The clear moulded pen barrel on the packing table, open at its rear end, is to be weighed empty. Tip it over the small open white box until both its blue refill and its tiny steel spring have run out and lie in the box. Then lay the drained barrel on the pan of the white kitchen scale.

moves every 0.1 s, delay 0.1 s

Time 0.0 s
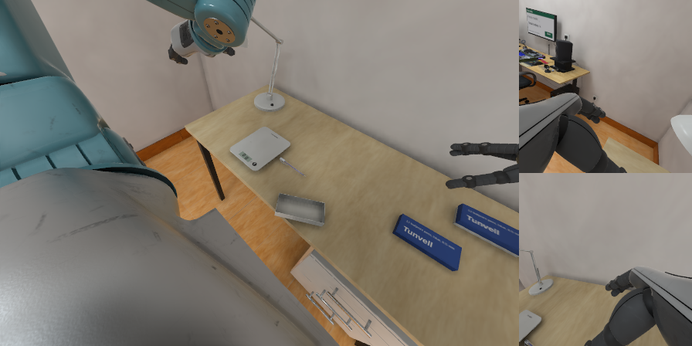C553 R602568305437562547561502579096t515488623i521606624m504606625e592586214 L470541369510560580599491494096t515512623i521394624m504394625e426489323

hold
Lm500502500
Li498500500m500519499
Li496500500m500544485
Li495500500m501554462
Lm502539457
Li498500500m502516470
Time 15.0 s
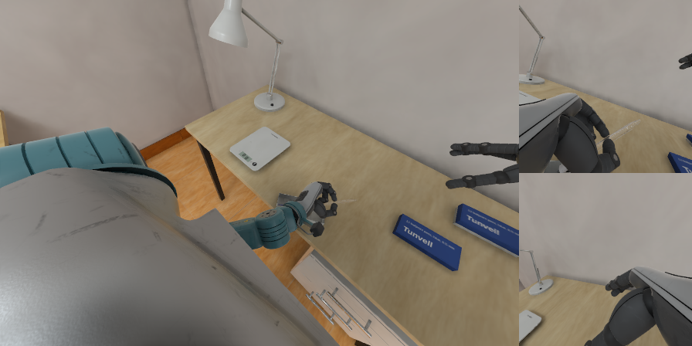C553 R602568305437562547561502579096t515488623i521606624m504606625e592586214 L557611306589546497489516402000t518466607i519446608m506456568e441610274

L501496499498500493500e497499502
Le497499502
hold
L500500500500500499500
hold
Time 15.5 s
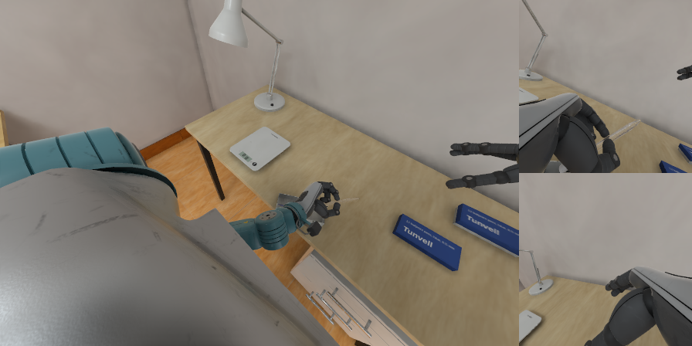C553 R602568305437562547561502579096t515488623i521606624m504606625e592586214 L557609306592539496490515402000t518466607i519446608m506456568e440610275

hold
hold
L497498505500497503500
L494496511501494506500
L489495520501490508500
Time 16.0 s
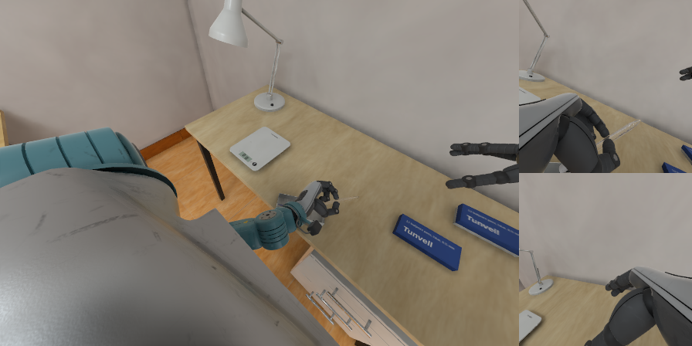C553 R602568305437562547561502579096t515488623i521606624m504606625e592586214 L556609308590543500493515401000t518466607i519446608m506456568e441610274

L484495527500488510500
L479497534500486511500e507502506
L476499540500485512500e507502510
L474502544499485512500e508501512
L474503545498485512500e509500513
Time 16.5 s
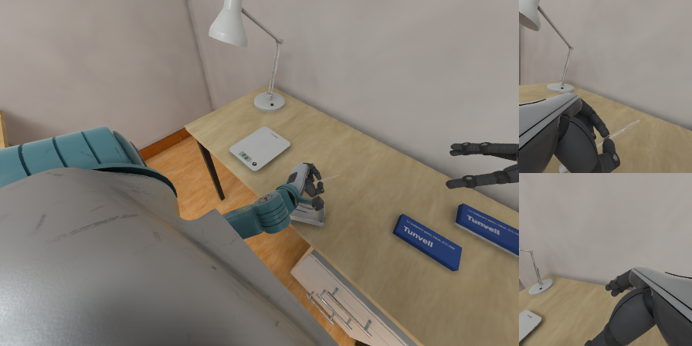C553 R602568305437562547561502579096t515488623i521606624m504606625e592586214 L545608327578559520514515402000t518466607i519446608m506456568e444610278

L473505546497485511500t499498499i501504498e510500515
L473506546496485511500t499497499i501504497e510500517
L473508546496485511500m500500499e511500518
L473509546495486511500e512499519
L473510547495486510500e512498520
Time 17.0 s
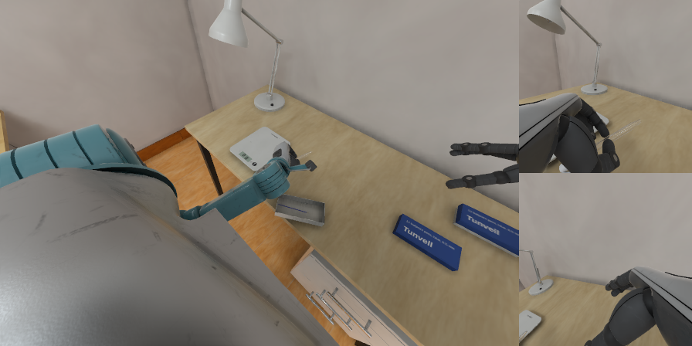C553 R602568305437562547561502579096t515488623i521606624m504606625e592586214 L530613351558575533536513408000t517466607i519446608m506456567e449610287

L473511547494486510500t500496498i501505497m500500499e513497522
L473513546493485510500m500500498e514496524
L474514545493485510500e515494525
L475516543492486510500
L476517540492486509500
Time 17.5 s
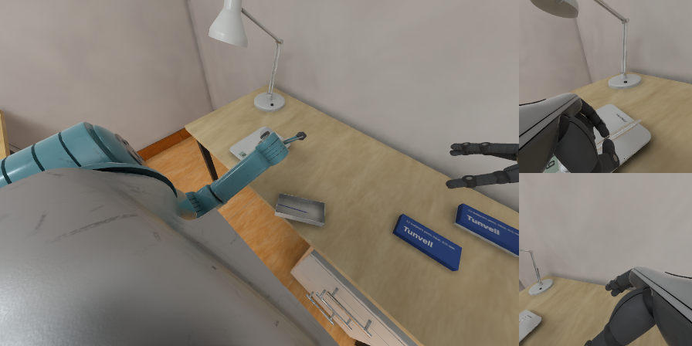C553 R602568305437562547561502579096t515488623i521606624m504606625e592586214 L515620375535587535556510418000t517466607i519446608m506456565e456608299

L480518534492487509500
L485517527492488508500
L490514519493491506500
L494512511495493505500
L497510505t500497499i500504498
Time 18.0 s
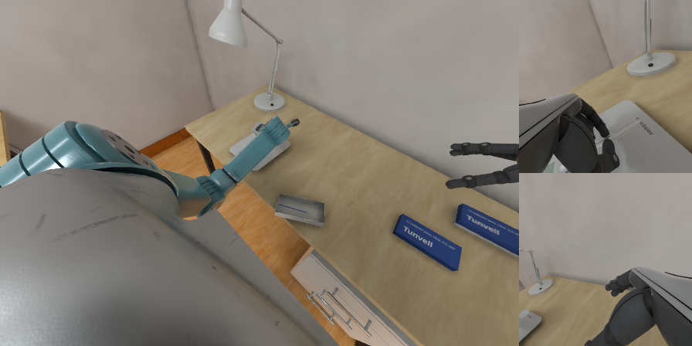C553 R602568305437562547561502579096t515488623i521606624m504606625e592586214 L507629387517595527569508428000t517466607i519446608m506456565e465604307

L499509502499499501500t500498499i500503499m500500501
L500507500m500500502
L500505500
Lm500500502
hold
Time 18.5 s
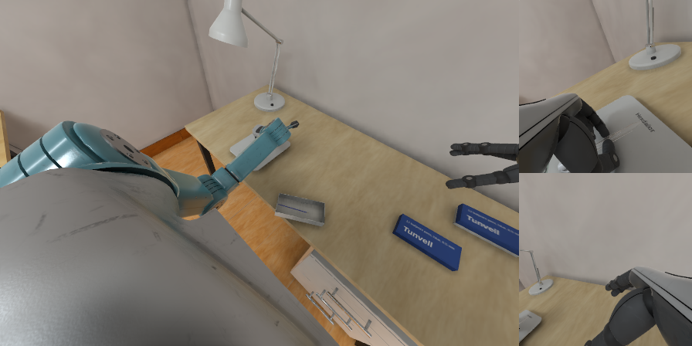C553 R602568305437562547561502579096t515488623i521606624m504606625e592586214 L507632388516595527570508429000t517466607i519446608m507456567e465604307

hold
Lt500499500i500502499
Lt500500501i500501500m500500499
Lt500501500i500499500
Lt500502500i500498500
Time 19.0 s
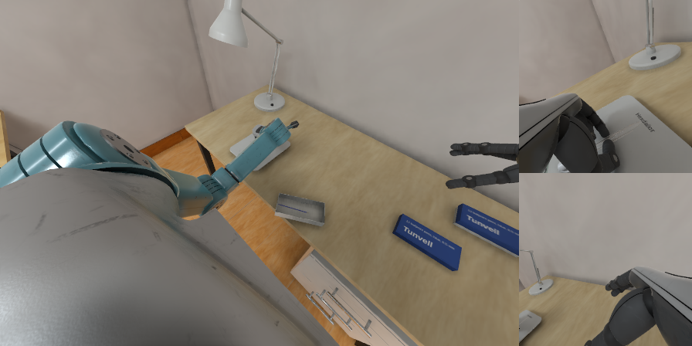C553 R602568305437562547561502579096t515488623i521606624m504606625e592586214 L507632388516595527570508429001t517466607i519445609m507456567e465604307

Lt500503500i500497500
Lt500503500i500497500
Lt500507501i499490499m500500502
Lt500505500m500500505
Lt500501499m500500506
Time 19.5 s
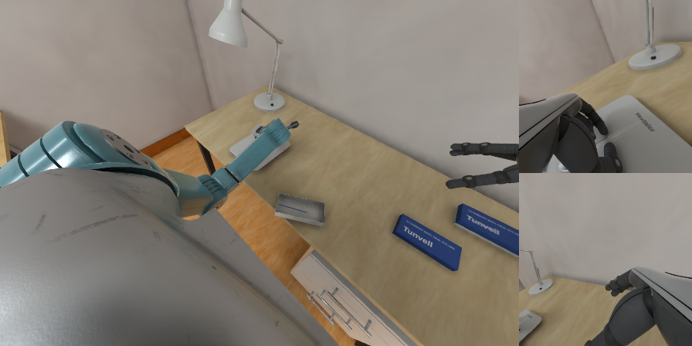C553 R602568305437562547561502579096t515488623i521606624m504606625e592586214 L507632388516595527570508429013t517473607i518436608m507456569e465604307

Lm500500505
L500494500t499504499i499495500
L500485500t499507501i499493500
L500475500t499506501e500496508
L500469500t500502500e501494511
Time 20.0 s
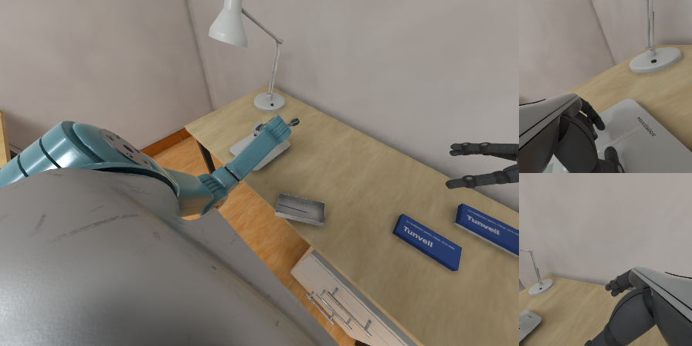C553 R602568305437562547561502579096t515488623i521606624m504606625e592586214 L507626388517595527570508429022t516478607i517428608m507456574e465603309

L500469500
L501475500
L500485500
L500493500
hold
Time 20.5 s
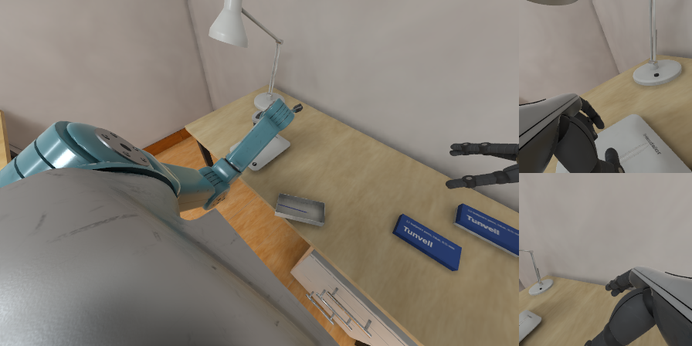C553 R602568305437562547561502579096t515488623i521606624m504606625e592586214 L507616388516595527570508429022t517478606i517427608m507456574e467601312

L500500500
hold
L499499499t500503500i500498500
L497491495502500498500t499505501i499495500
L495482491504500496500
L493473487505500495500t499503500
L492470486505500495500
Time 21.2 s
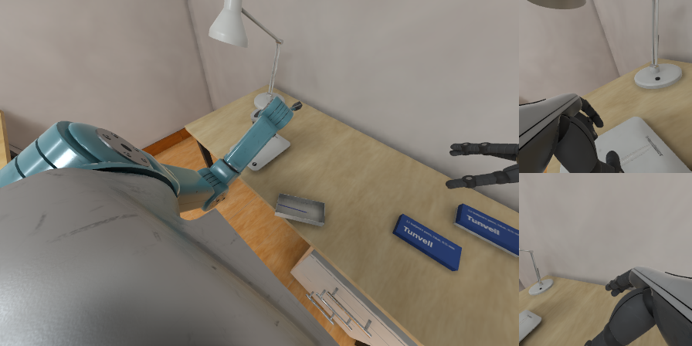C553 R602568305437562547561502579096t515488623i521606624m504606625e592586214 L506610385520593530570508429029t516483607i516423608m507456574e465602310

L493474488505500495500
L495481491503500496500
L497490495
hold
hold
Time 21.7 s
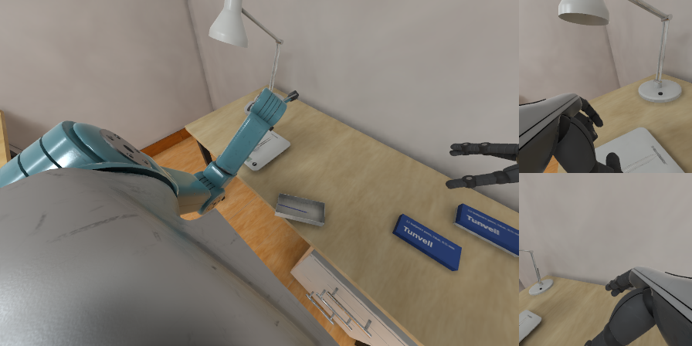C553 R602568305437562547561502579096t515488623i521606624m504606625e592586214 L503600381526590535571507430030t516484607i516422608m507456574e463603309

hold
hold
L500500500501500500500
hold
hold
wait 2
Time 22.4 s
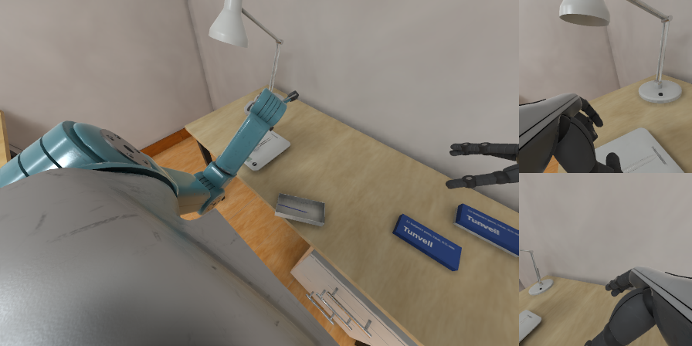C553 R602568305437562547561502579096t515488623i521606624m504606625e592586214 L504600381526590536571508430030t516484607i516422608m507456574e463603309

hold
hold
hold
hold
hold
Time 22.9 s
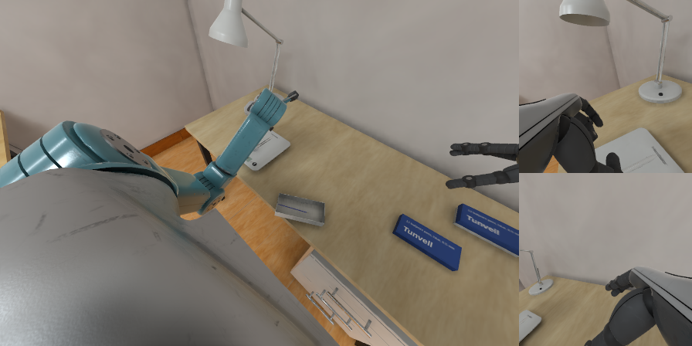C553 R602568305437562547561502579096t515488623i521606624m504606625e592586214 L503600381526590536571508430030t516484607i516422608m507456574e463603309

hold
hold
hold
hold
hold
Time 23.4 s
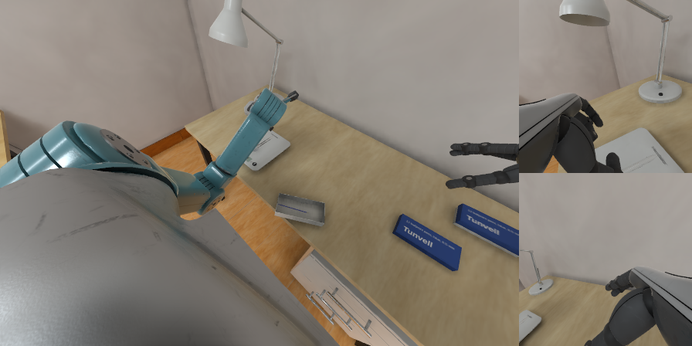C553 R602568305437562547561502579096t515488623i521606624m504606625e592586214 L503600381526590536571508430030t516484607i516422608m507456574e463603309

done
